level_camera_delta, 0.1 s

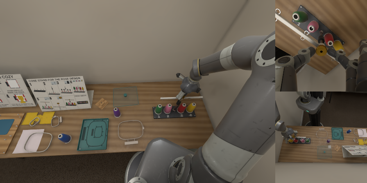R 310 712 422, 0 100 0, 78 0 62, 31, tips 0 -27 175, 30 103 173, 0 27 178, -30 103 174. Base. Head 26 57. Camera 981, 0 84 54, 100 0 0

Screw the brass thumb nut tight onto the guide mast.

R500500500500500500509t500495501i500511492m500503500r500515489 B500500500
